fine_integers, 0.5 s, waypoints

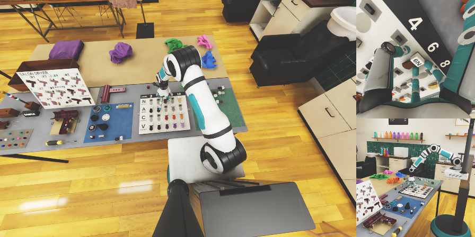R 608 238 832, 1 4 -100, -7 -100 -4, 44, tips 0 -33 147, 111 -36 130, 17 23 146, -17 23 147, -112 -36 130. Base. Camera 4 183 1687, 42 -4 -90, -10 -100 0
60794,23810,83161,-30975,1155,-148,4436,0,-3268,14686,11094,-3628,12963,1682,2348,14643,-1699,2347,14668,-11150,-3632,12954,0,0,0

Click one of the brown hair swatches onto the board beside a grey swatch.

60748,23626,83524,-31388,758,47,4435,0,-3337,14696,11165,-3657,12896,1667,2360,14628,-1676,2371,14700,-11119,-3612,12951,-3,7,0
